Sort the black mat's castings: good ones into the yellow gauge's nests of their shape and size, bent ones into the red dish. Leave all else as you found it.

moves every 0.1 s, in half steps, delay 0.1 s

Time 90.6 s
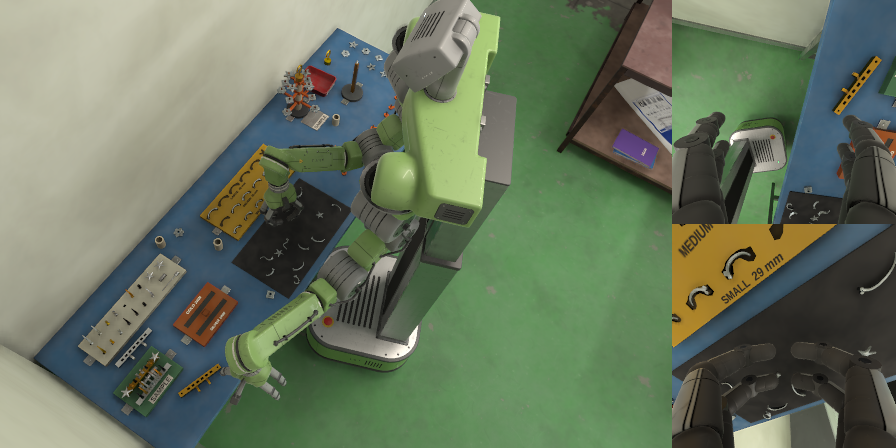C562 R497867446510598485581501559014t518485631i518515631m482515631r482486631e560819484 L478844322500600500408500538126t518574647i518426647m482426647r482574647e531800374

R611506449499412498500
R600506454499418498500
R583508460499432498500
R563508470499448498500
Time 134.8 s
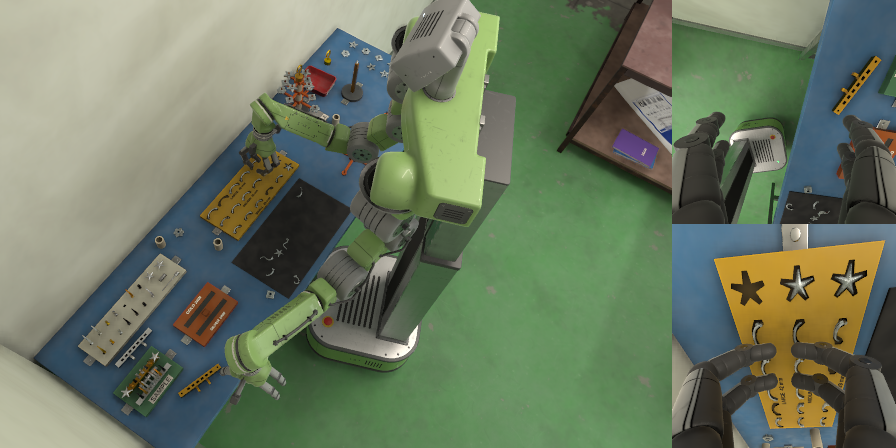C562 R473867492489598485583501444014t518485631i518515631m482515631r482485631e555823491 L478844322500600500408500538126t518574647i518426647m482426647r482574647e531800374

R591500441499476498500
R591504441499476498500
R587506445499478498500
R580508450497480499500
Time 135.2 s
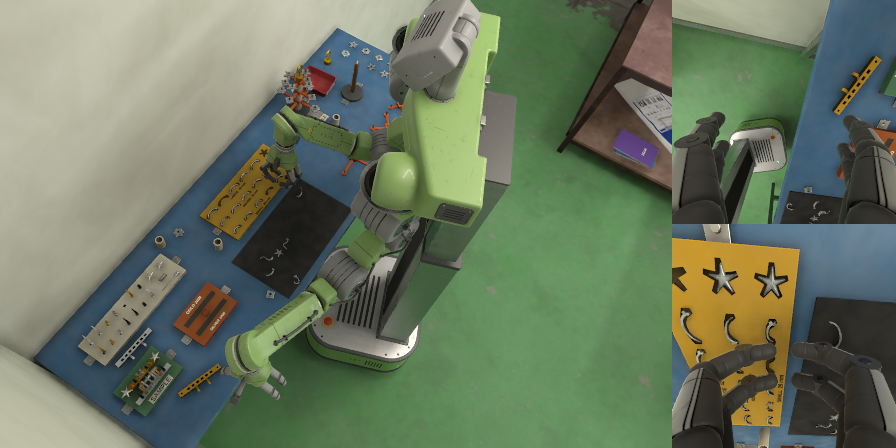C562 R491867480492598483591501459014t518485631i518515631m482515631r482485631e571824488 L478844322500600500408500538126t518574647i518426647m482426647r482574647e531800374

R566508457497484499500
R553508468499488498500
R536506478500492500500
R521504488500494500500
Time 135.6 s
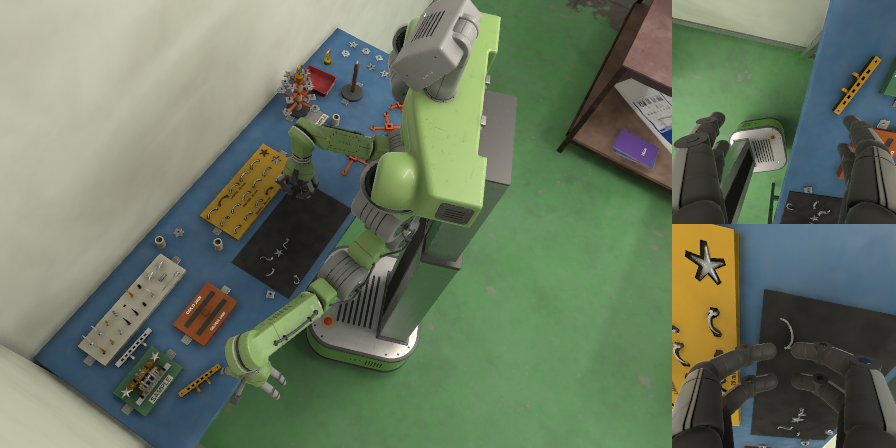C562 R503869473493598483594500467014t518485631i518515631m482515631r482485631e582824489 L478844322500600500408500538126t518574647i518426647m482426647r482574647e531800374

R509502496
hold
R503500501
hold
R503500501
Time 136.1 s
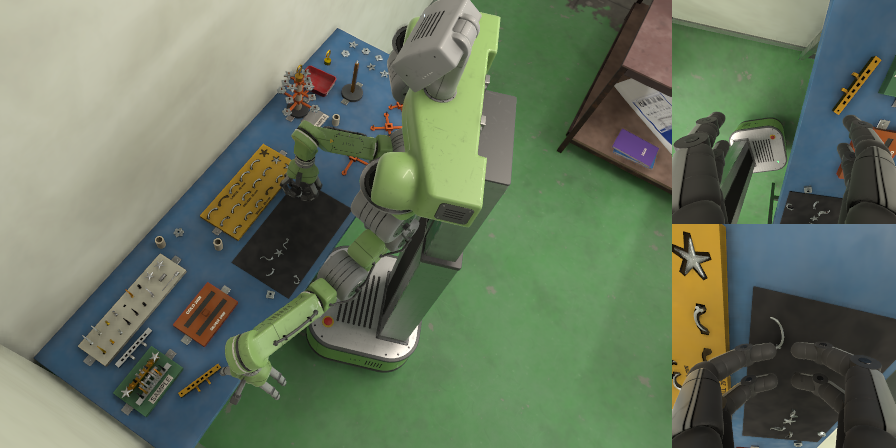C562 R504869472494598482595500468014t518485631i518515631m482515631r482485631e583824489 L478844322500600500408500538126t518574647i518426647m482426647r482574647e531800374

R501508502
R500518500
R500524500
R501524502
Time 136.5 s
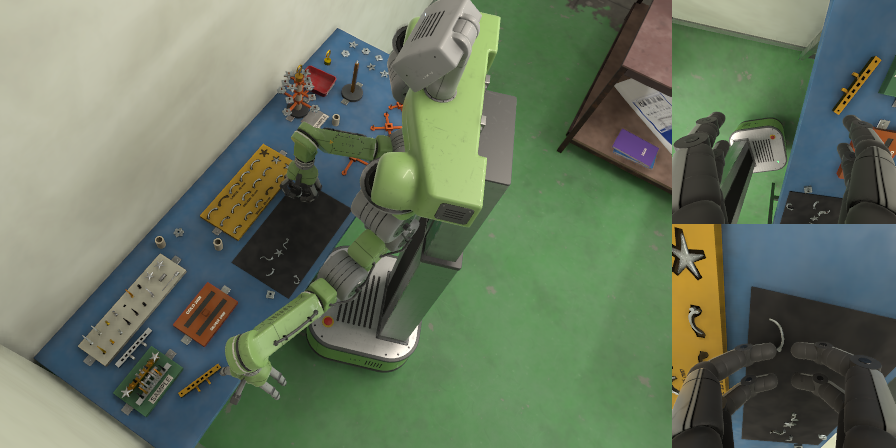C562 R504872472494598482595500468014t518485631i518515631m482515631r482485631e583824489 L478844322500600500408500538126t518574647i518426647m482426647r482574647e531800374

R501518502
R501512502t500504500i500496500m500497500r500503500
Rt500506500i500494500m500494500r500505500
Rr500505500
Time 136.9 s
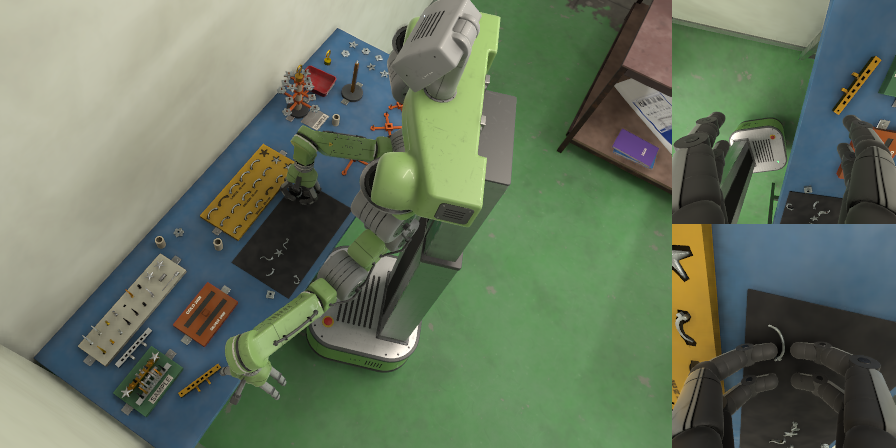C562 R503875472494598482595500469007t518489631i518512631m482513631r482487631e583824489 L478844322500600500408500538126t518574647i518426647m482426647r482574647e531800374

Rt500504500i500494500m500494500r500505500
Rt500503500i500494500m500494500r500505500
Rt500503500m500495500r500505500
R503500501t500500499i500498499m500498499r500501499
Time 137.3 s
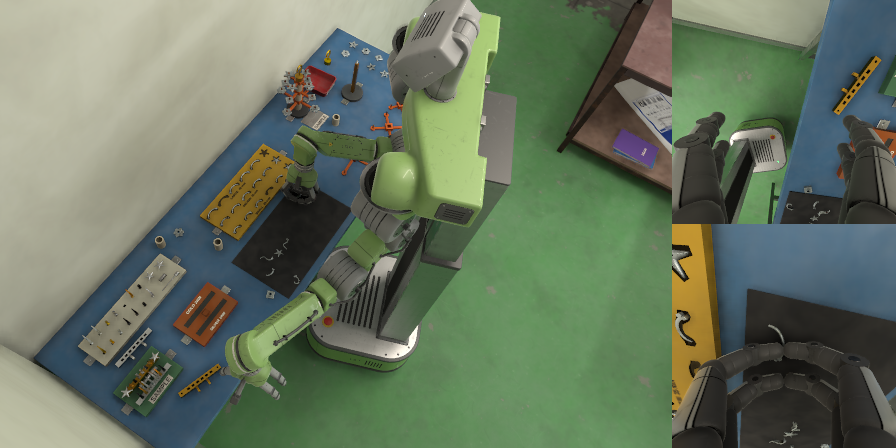C562 R503875472494598482595500468000t518493631i518506632m482506632r482493631e583824489 L478844322500600500408500538126t518574647i518426647m482426647r482574647e531800374

Rt500502497i500495496m500495496r500505496
R503498501t500503497i500494496m500494496
R503492501t500504498i500494496r500506497
R500484500m500494497r500507497
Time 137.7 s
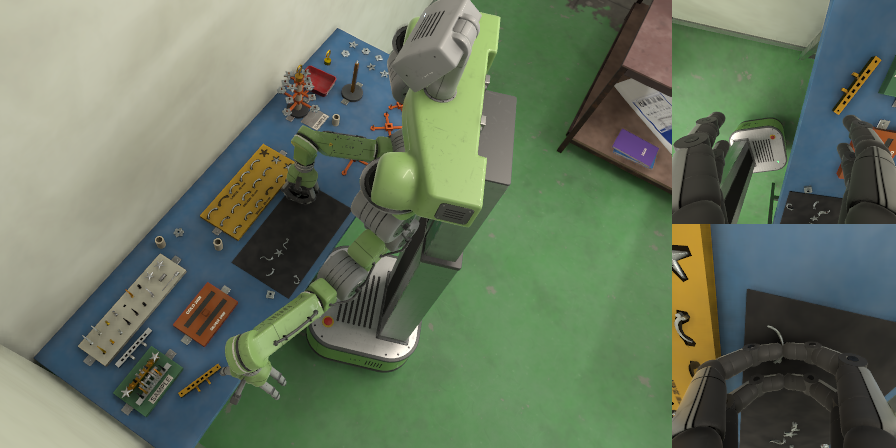C562 R504874472494598482595500468000t518493630i518505631m482505630r482493630e583824489 L478844322500600500408500538126t518574647i518426647m482426647r482574647e531800374

R496474500498492501500t500505497i500493496m500493496
R488468499498480501500i500492495m500492495r500508496
R476468496500460500500t500506496i500491494r500508495
R462470494502440499500i500490494m500491494r500509495
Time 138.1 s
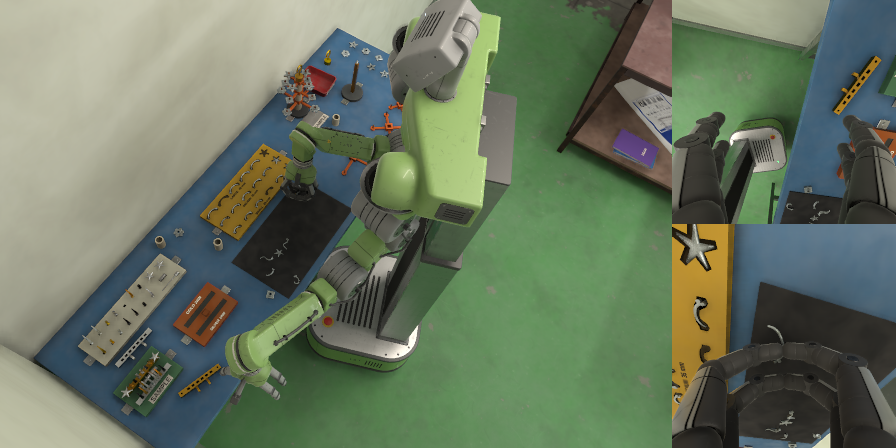C562 R501869472496598481598500482000t518493630i518506631m482505630r482494630e578824489 L478844322500600500408500538126t518574647i518426647m482426647r482574647e531800374

R452480492500424500500t500507496i500489493m500490494r500510494
R446490493500414500500m500489493r500511493
R443498496500408500500t500508495i500488492m500488493
R442498499500408500500
